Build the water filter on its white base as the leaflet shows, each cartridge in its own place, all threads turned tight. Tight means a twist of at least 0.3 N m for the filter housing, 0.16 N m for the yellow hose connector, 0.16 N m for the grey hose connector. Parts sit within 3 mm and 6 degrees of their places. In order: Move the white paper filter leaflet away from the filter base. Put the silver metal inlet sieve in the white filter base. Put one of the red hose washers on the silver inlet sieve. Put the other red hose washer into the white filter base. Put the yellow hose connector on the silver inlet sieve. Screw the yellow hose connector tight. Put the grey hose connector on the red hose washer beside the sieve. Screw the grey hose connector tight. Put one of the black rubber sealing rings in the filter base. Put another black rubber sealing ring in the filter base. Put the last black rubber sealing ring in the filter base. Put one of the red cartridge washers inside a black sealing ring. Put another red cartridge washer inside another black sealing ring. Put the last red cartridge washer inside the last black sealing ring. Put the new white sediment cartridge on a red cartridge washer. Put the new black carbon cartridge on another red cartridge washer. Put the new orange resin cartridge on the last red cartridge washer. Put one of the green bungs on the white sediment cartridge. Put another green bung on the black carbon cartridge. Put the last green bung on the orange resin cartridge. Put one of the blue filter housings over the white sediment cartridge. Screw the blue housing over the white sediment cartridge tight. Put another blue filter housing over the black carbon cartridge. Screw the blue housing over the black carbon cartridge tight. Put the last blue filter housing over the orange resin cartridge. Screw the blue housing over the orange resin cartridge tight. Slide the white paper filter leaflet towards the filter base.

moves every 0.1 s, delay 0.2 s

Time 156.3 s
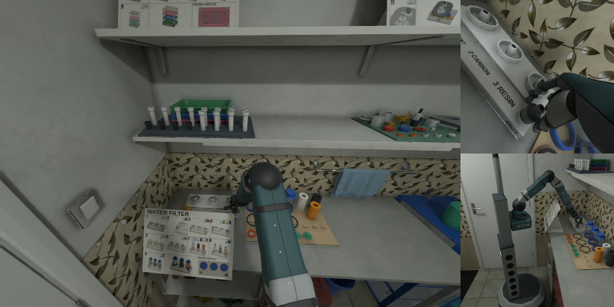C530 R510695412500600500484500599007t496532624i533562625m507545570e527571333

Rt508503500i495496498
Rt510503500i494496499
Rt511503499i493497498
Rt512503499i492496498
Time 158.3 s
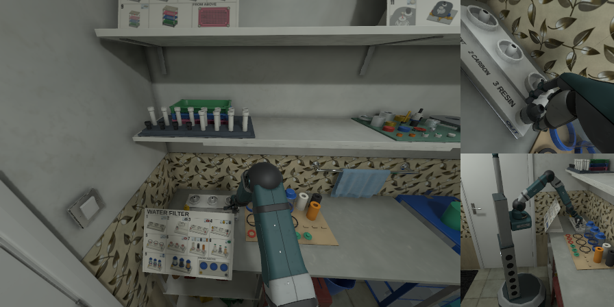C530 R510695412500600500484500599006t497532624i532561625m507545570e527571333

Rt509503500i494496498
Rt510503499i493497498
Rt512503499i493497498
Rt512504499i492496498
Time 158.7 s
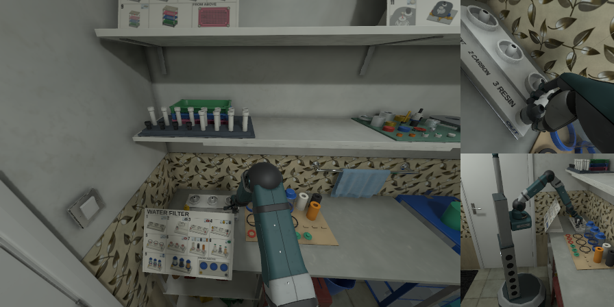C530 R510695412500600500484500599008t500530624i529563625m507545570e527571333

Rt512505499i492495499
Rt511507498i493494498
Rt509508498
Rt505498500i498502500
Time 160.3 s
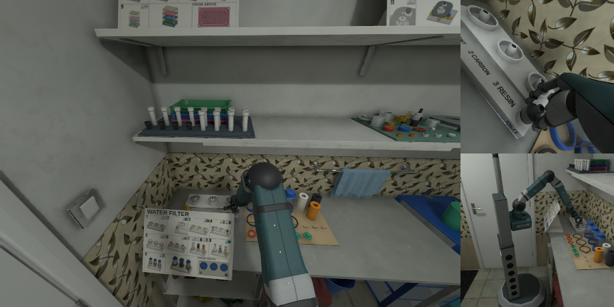C530 R510695412500600500484500599006t497532625i532561625m507545570e527571333

Rt509502499i494497498
Rt510502499i492497498
Rt511503499i491497498
Rt512505499i492496498
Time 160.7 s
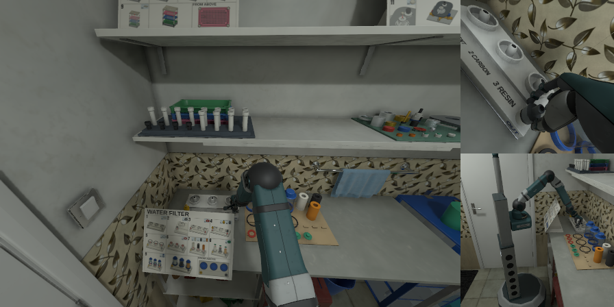C530 R510695412500600500484500599008t500531624i530562626m507545570e527571333

Rt511506498i493494498
Rt509507498i495493498
Rt505499500i497501500
Rt503497500i499504500
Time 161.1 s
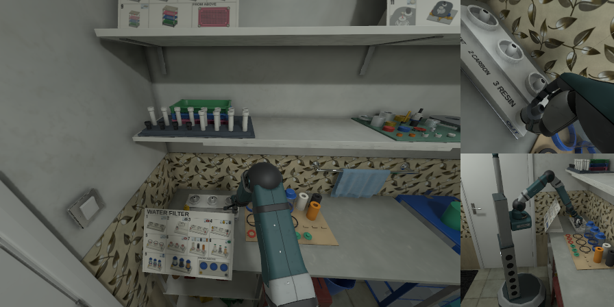C530 R510695411500600500484500599017t510525624i518568625m507545570e527571333

Rt501496500i500505500
Rt496497500i504503500
Rt488501500i511499500
Rt483506500i516494500
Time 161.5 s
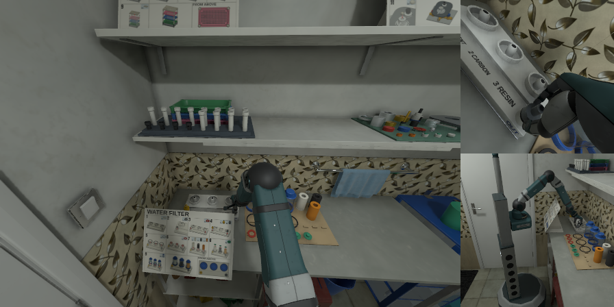C530 R510695412500600500484500599022t515522624i515572625m507545570e527571333

R500501500t484509500i514492500
Rt492509500i507492500
Rt501509500i499491499
Rt507510499i495491498
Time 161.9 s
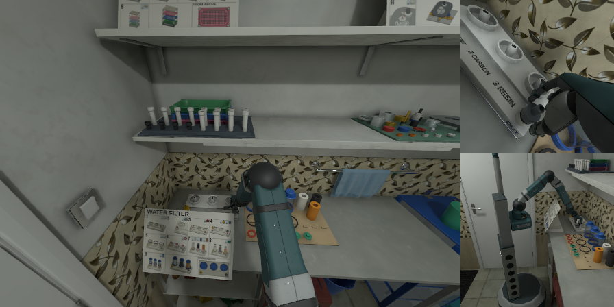C530 R510695412500600500484500599016t498525625i532568626m507545570e527571333

Rt508506500i495493499
Ri496495499
Rt508503500i495496499
Rt509503499i494497498
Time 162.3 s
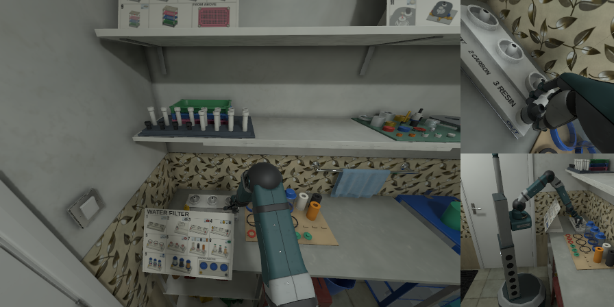C530 R510696412500600500484500599006t498532624i531561625m507545570e527571333

Rt511503499i493497498
Rt512504499i493497498
Rt512505499i492496498
Rt512506498i493495498
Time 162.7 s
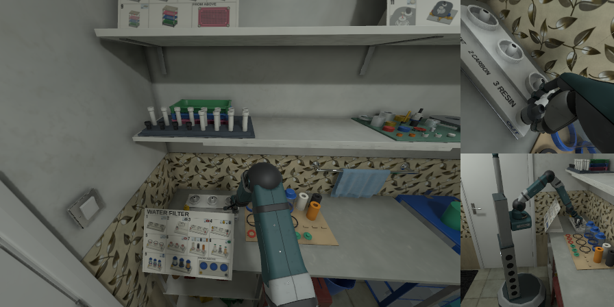C530 R510696412500600500484500599011t501528624i527564626m507545570e527571333

Rt511507498i494494498
Rt507500500i496501500
Rt504498500i498503500
Rt502496500i499505500
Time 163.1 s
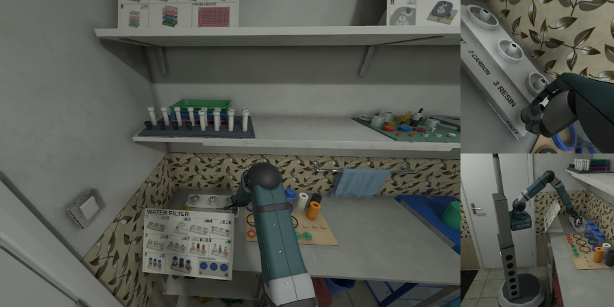C530 R510696411500600500484500599017t511524624i517568625m507545570e527571333

Rt499497500i502504500
Rt491499500i508501500
Rt485504500i515496500
Rt483508500i516492500
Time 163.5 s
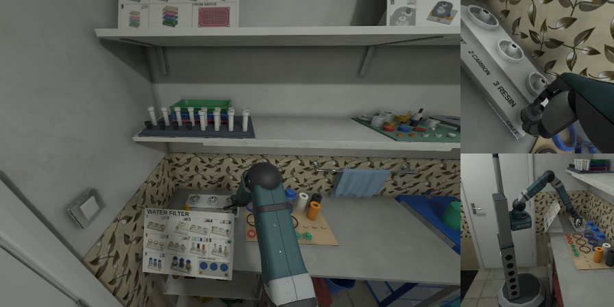C530 R510696412500600500484500599023t514521624i516573625m507545570e527571333

Rt489509500i510491500
Rt498509499i502491499
Rt505510499i496491498
Rt507509499i494491498
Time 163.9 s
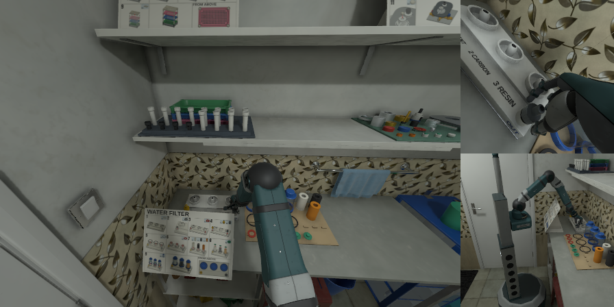C530 R510696412500600500484500599014t496526625i533566626m507545570e527571333

Rt507505500i495495499
Rt507504500
Rt509503500i495496499
Rt510503499i494497498
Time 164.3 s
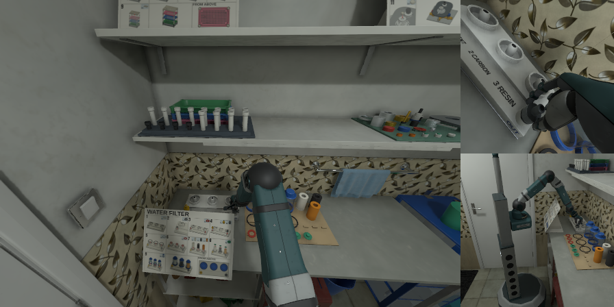C530 R510696412500600500484500599006t498532624i531561625m507545570e527571333

Rt511503499i492497498
Rt513504499i492497498
Rt513505499i492496498
Rt512507498i494494498
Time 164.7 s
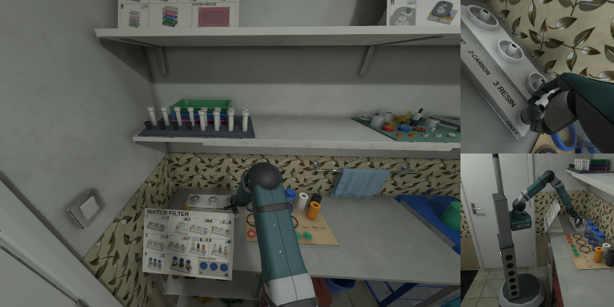C530 R510696412500600500484500599012t502528624i526565625m507545570e527571333

Ri495493498
Rt505499500i497502500
Rt503496500i499505500
Rt501496500
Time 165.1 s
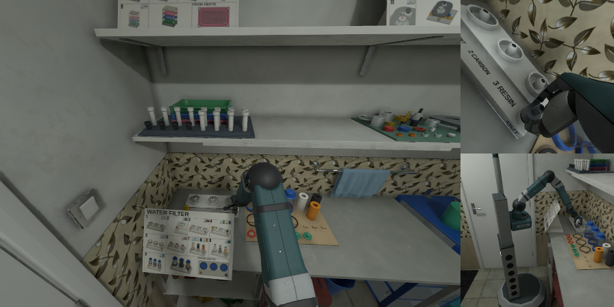C530 R510696412500600500484500599017t512524624i516568625m507545570e527571333

Rt495498500i506502500
Rt487502500i512498500
Rt483507500i516493500
Rt485509500i513492500
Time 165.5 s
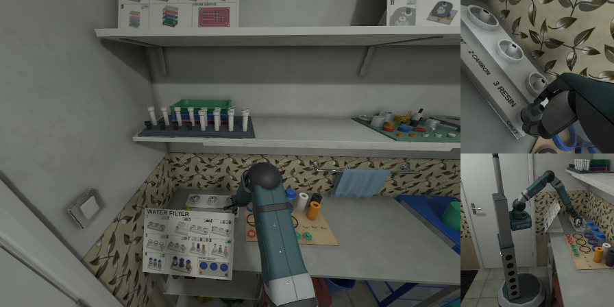C530 R510696412500600500484500599023t513520624i517573625m507545570e527571333

Rt494509500i506492500
Rt503510500i499492499
Rt508510499i495491498
Rt508506500i495494499
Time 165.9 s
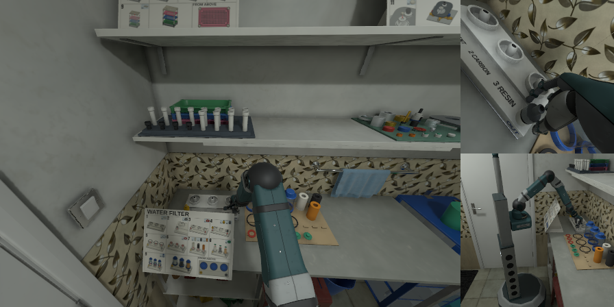C530 R510696412500600500484500599012t495528624i534564625m507545570e527571333

Rt507504500i495495499
Rt508503500i495496499
Rt509503499i494496498
Rt511503499i493497498
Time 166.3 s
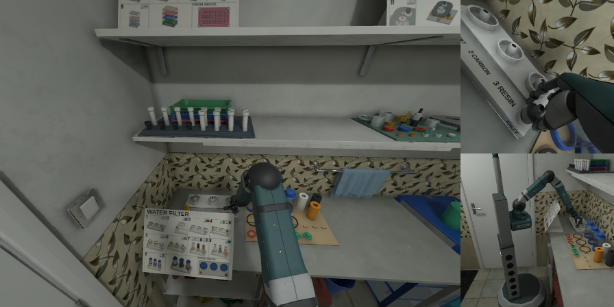C530 R510696412500600500484500599007t498531624i531561625m507545570e527571333

Rt512504499i492497498
Rt512505499i492496498
Rt512506498i493495498
Rt510507498i494494498
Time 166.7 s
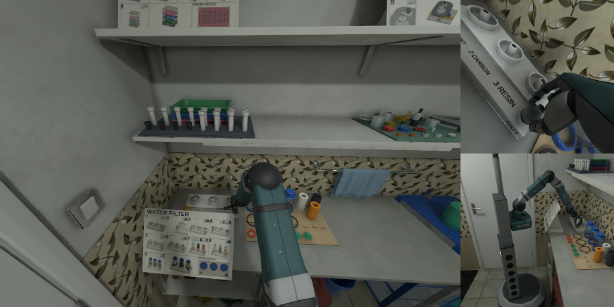C530 R510696412500600500484500599013t504527624i524566625m507545570e527571333

Rt506500500i496501500
Rt503497500i498504500
Rt502496500i500505500
Rt498497500i504503500
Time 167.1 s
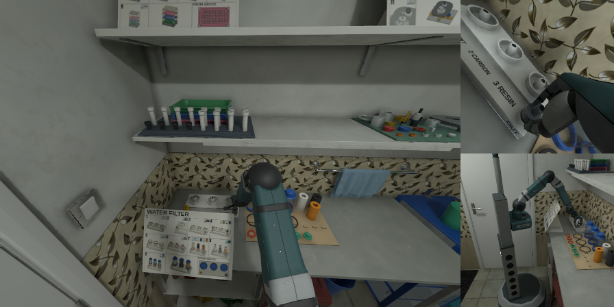C530 R510696412500600500484500599018t513524624i515568625m507545570e527571333

Rt490500500i510500500
Rt484505500i515495500
Rt484509500i515492500
Rt491509500i509492500
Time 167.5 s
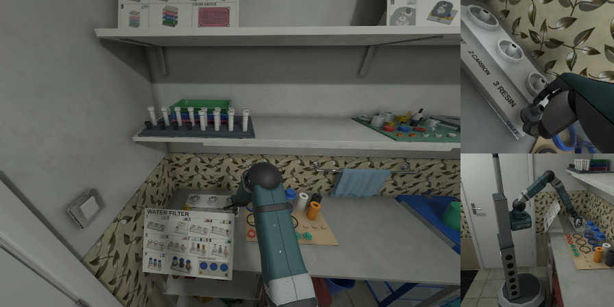C530 R510696412500600500484500599023t511520624i520572625m507545570e527571333

Rt499509499i501492499
Rt505510499i495491498
Rt507509499i494491498
Rt507504500i495495499
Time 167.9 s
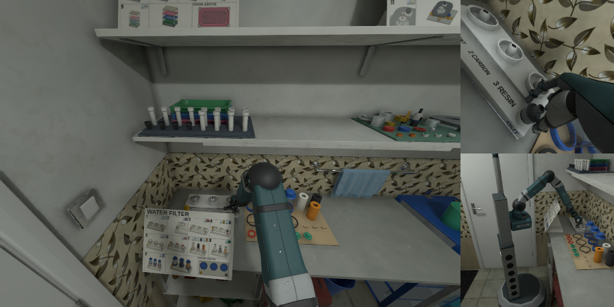C530 R510696412500600500484500599009t496530625i534563625m507545570e527571333

Rt508503500
Rt509503500i495497499
Rt510503499i493497498
Rt511503499i492497498
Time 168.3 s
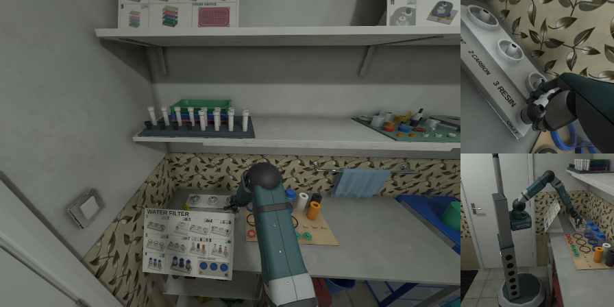C530 R510696412500600500484500599007t499531624i530562625m507545570e527571333

Rt512504499i492496498
R501500500t513506499i493495499
Rt512507498i494494498
Ri496493498
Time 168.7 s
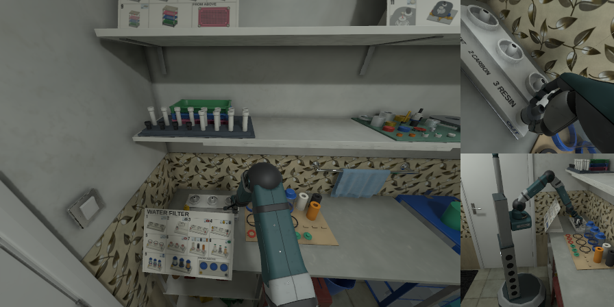C530 R510696412500600500484500599015t505526624i522566625m507545570e527571333

Rt504499500i497502500
Rt502496500i499505500
Rt500496500i501505500
Rt493499500i507502500
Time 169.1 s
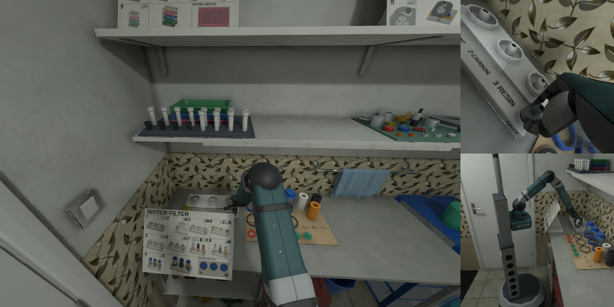C530 R510696412500600500484500599018t513523624i515568625m507545570e527571333

Rt486503500i514497500
Rt483508500i516493500
Rt488509500i512491500
Rt496509499i504492499
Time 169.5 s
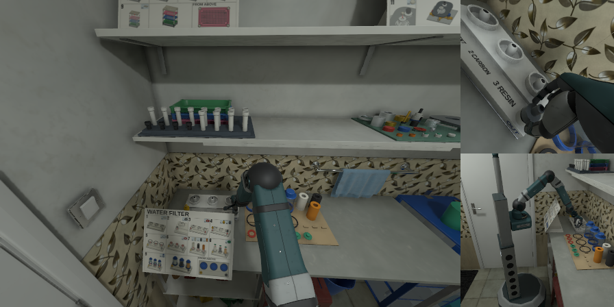C530 R510696412500600500484500599022t507521624i523572626m507545570e527571333

Rt504510500i497491499
Rt507509499i494491498
Rt507505500i495494499
Rt507504500i495495499
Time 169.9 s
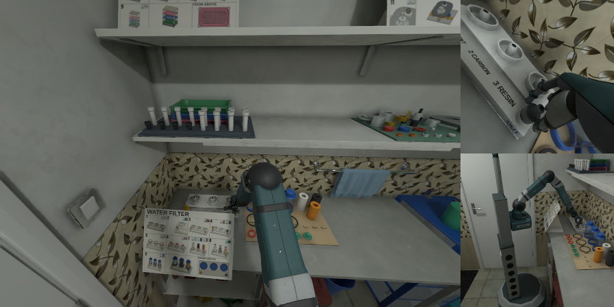C530 R510696412500600500484500599006t497532624i533561625m507545570e527571333

Rt509503500i495496498
Rt510503499i494496498
Rt511503499i493497498
Rt511503499i492497498
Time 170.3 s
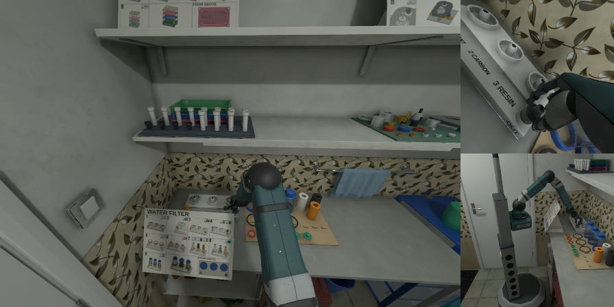C530 R510696412500600500484500599008t499531624i530562626m507545570e527571333

Rt512504499i492496498
Rt511506498i493494498
Rt510507498i495493498
Rt505499500i497501500
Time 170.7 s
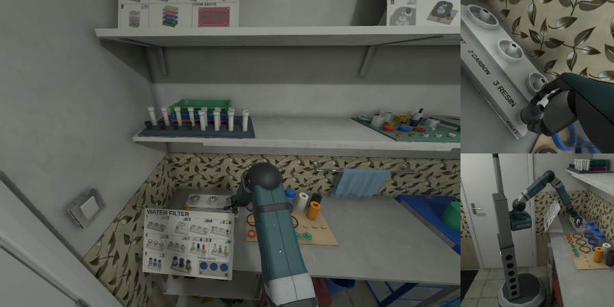C530 R510696412500600500484500599015t508526624i521567625m507545570e527571333

Rt502497500i498504500
Rt501496500i500505500
Rt496498500i504503500
Rt489501500i512499500
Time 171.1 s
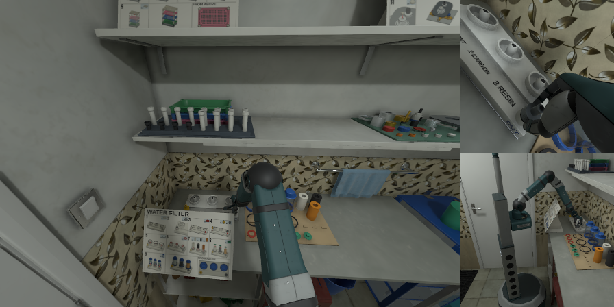C530 R510696412500600500484500599020t514523624i515570625m507545570e527571333

Rt483506500i516494500
Rt484509500i514492500
Rt493509500i507492500
Rt501509499i499492499
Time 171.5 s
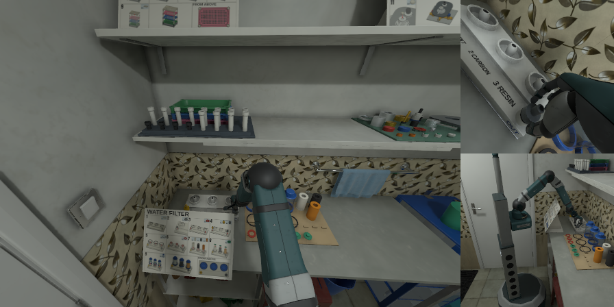C530 R510696412500600500484500599020t503522625i527570625m507545570e527571333

Rt507509500i495491499
Rt508506500i495493499
Rt507504500i496495499
Rt508503500i495496498
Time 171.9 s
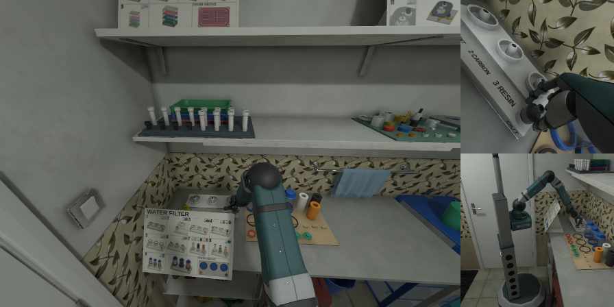C530 R510696412500600500484500599006t497532624i532561625m507545570e527571333

Rt509503500i494496498
Rt510503499i493497498
Rt511503499i492497498
Rt512504498i492496498
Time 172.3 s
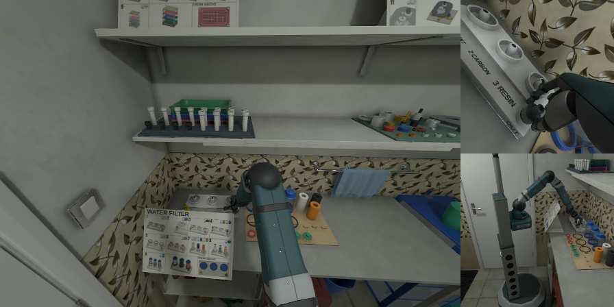C530 R510696412500600500484500599009t500530624i529563625m507545570e527571333

Rt512505498i492495498
Rt511507498i494494498
Rt507500500i496501500
Rt504498500i498503500
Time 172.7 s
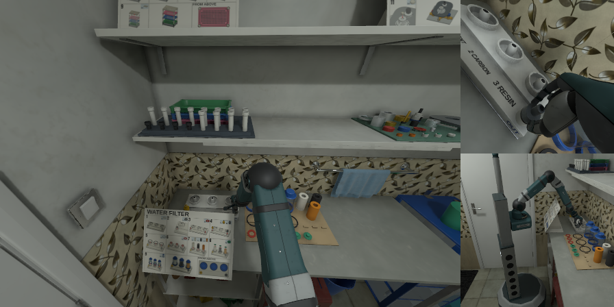C530 R510696412500600500484500599016t509525624i519567625m507545570e527571333

Rt502496500i499505500
Rt498497500i502504500
Rt492499500i509501500
R500501500t485504500i515496500
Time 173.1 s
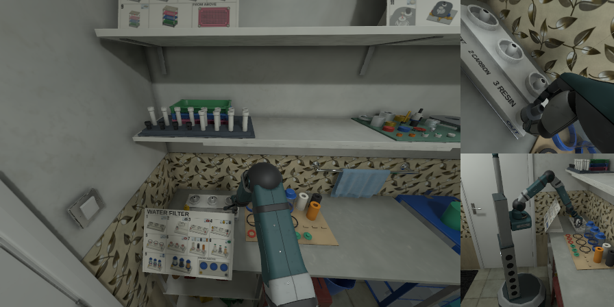C530 R510696412500600500484500599021t515522624i515571625m507545570e527571333

Rt483508500i516492500
Rt489509500i510491500
Rt497509500i502491500
Rt505510500i496491499
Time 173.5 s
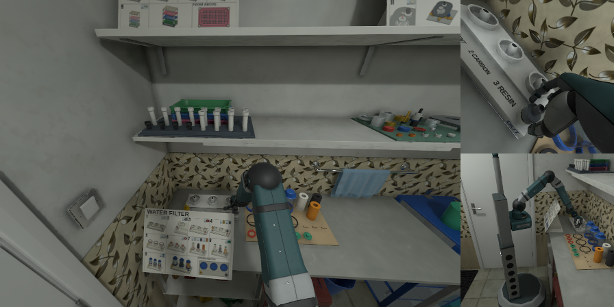C530 R510696412500600500484500599018t500524624i530569625m507545570e527571334

Rt507509499i494491498
Rt507505500i495495499
Rt507504500i495496498
Rt509503500i495496498
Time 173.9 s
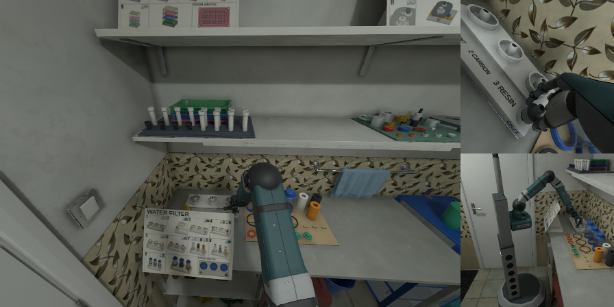C530 R510696412500600500484500599006t498532624i532561625m507545570e527571334

Rt510503499i494497498
Rt512503499i493497498
Rt512504499i492496498
Rt512505498i492495498
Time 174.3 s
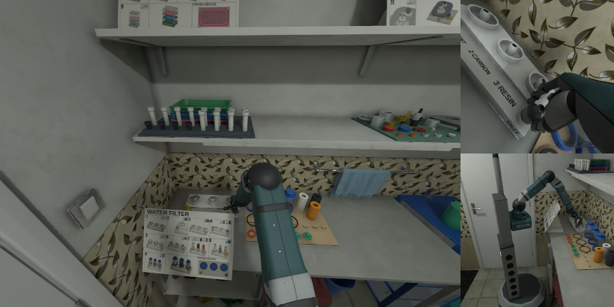C530 R510696412500600500484500599010t501529624i528563625m507545570e527572333

Rt511507498i493494498
Rt510508498
Rt505499500i497502500
Rt503496500i499505500
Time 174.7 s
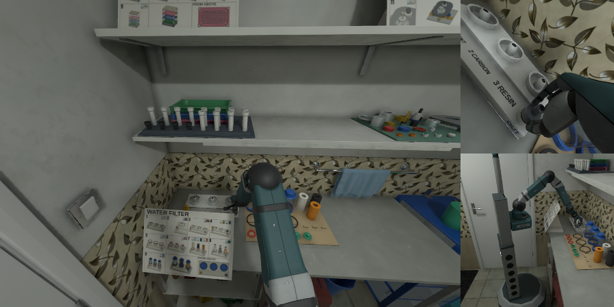C530 R510696412500600500484500599017t510524624i518568625m507545570e527572333

Rt501496500i500505500
Rt495498500i506502500
R501500500t488502500i513498500
Rt483507500i516493500
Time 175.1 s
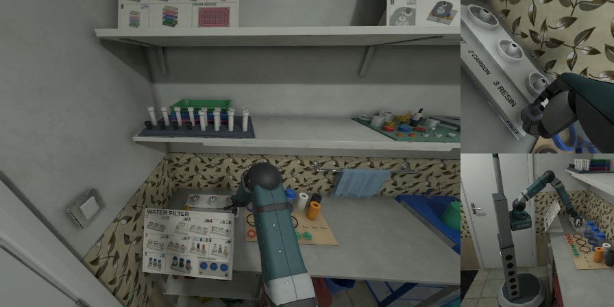C530 R510696412500600500484500599023t514521624i515572625m507545570e527571334

Rt485509500i513492500
Rt494509500i505492500
Rt502510500i498491499
Rt507510499i494491498
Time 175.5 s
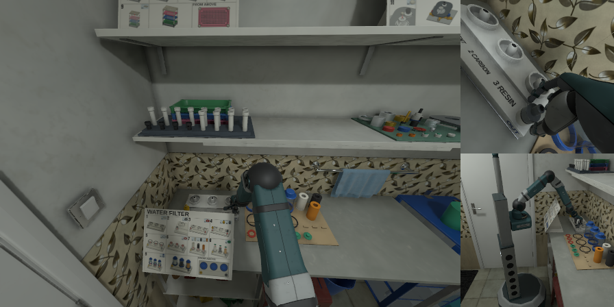C530 R510696412500600500484500599016t497525624i532567625m507545570e527571334

Rt508506500
Rt508504500
Rt508503500i495496499
Rt510503499i494496498
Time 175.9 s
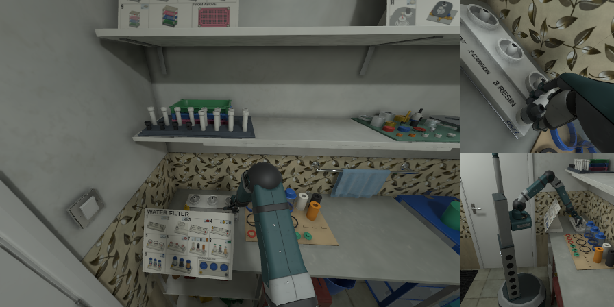C530 R510696412500600500484500599006t498532624i531561625m507545570e527571334

Rt511503499i493497498
Rt512503499i492496498
Rt512505499i492496498
Rt512506498i493495498
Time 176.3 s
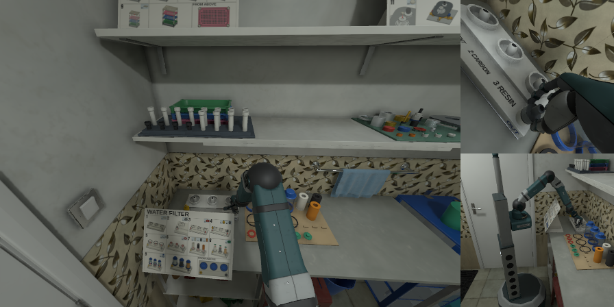C530 R510696412500600500484500599011t502528624i527564625m507545570e527572333

Rt510507498i494494498
Rt506499500i496501500
Rt503497500i498503500
Rt502496500i500505500
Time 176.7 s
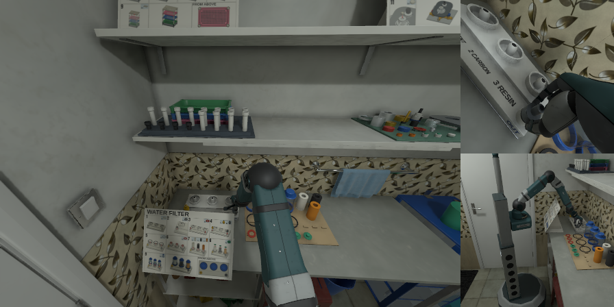C530 R510696412500600500484500599017t512524624i517568625m507545570e527572333

Rt497497500i503503500
Rt490500500i510500500
Rt484505500i515495500
Rt484509500i515492500
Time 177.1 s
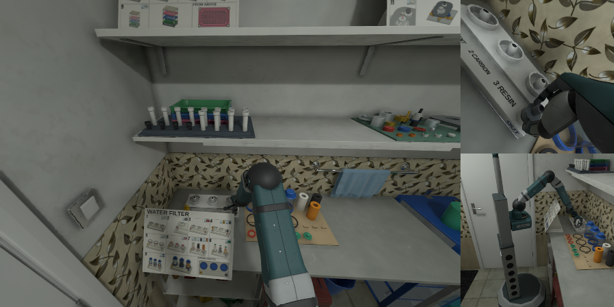C530 R510696412500600500484500599023t514521624i516572625m507545570e527571334

Rt491509500i509492500
Rt500509499i501492499
Rt506510499i496491498
Rt507509499i494491498
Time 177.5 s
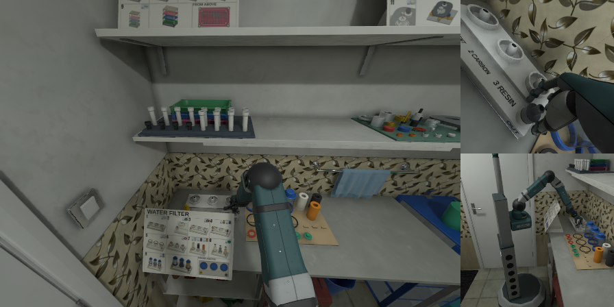C530 R510696412500600500484500599013t495527625i534565625m507545570e527571334

Rt507504500i495495499
R500500500t507503500i495496499
Rt508503500i494496499
Rt510503499i493497498
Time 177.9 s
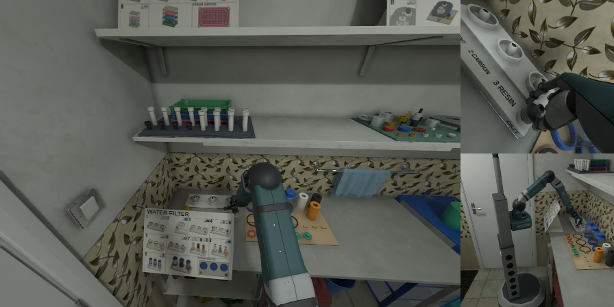C530 R510696412500600500484500599006t498532624i531561625m507545570e527571334

Rt511503499i492497498
Rt512504499i492496498
Rt512505499i493495499
Rt511507498i494494498
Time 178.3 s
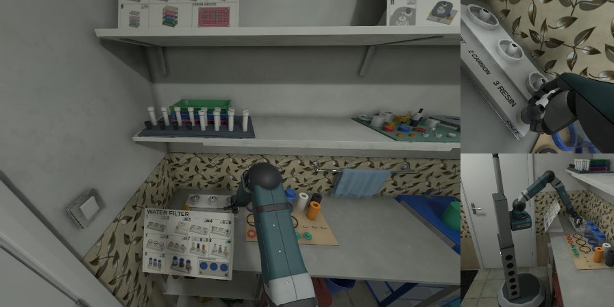C530 R510696412500600500484500599013t503527624i525565625m507545570e527572334

Rt509508498
Rt505499500i498502500
Rt503496500i499505500
Rt500496500i501505500
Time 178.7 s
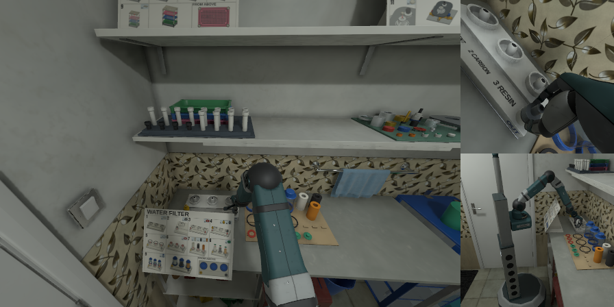C530 R510696412500600500484500599017t512524624i516568625m507545570e527572334

Rt493498500i507502500
Rt486503500i514497500
Rt483508500i516492500
Rt488510500i512491500
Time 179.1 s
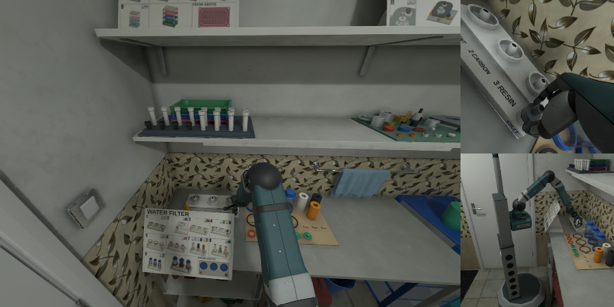C530 R510696412500600500484500599023t514521624i516573625m507545570e527571334

Rt496509499i504492499
Rt504509500i497492499
Rt507509499i494491498
Rt507505500i495494499
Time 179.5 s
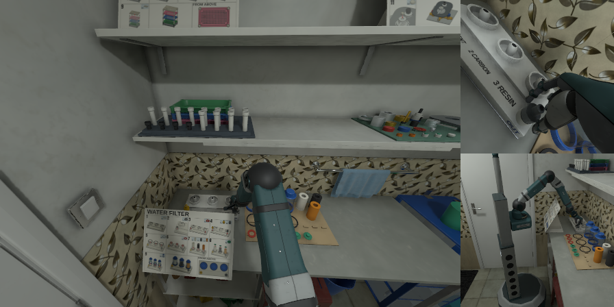C530 R510696412500600500484500599010t496529624i534563625m507545570e527571334

Rt507504500i495495499
Rt508503500i495496499
Rt509502499i494497498
Rt510502499i492497498
